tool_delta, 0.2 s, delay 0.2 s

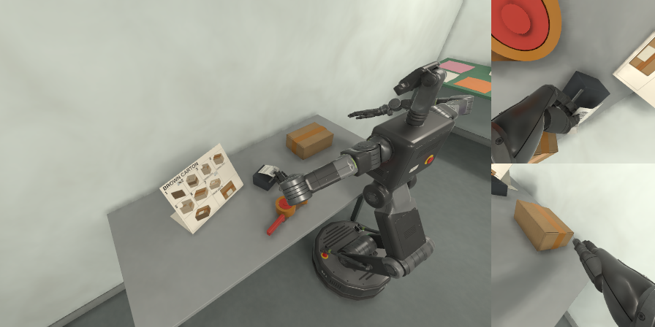R 718 946 1366, -30 95 0, -85 -26 46, 29, tips 55 104 74, 27 143 96, 4 153 102, -18 145 97, -41 125 83. L 93 958 958, -51 -2 86, 2 -100 -2, 0, tips 15 -43 123, 21 -53 125, 4 -54 125, -12 -49 121, -27 -52 109. Base. Camera 1876, -5 67 74, 100 8 0

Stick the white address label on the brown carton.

R500500500500500500499t500500500i500500500m500500500r500499501l500500500 L493525504490493504500t502483493i499510495m500505497r500501499l500499500 B500500500
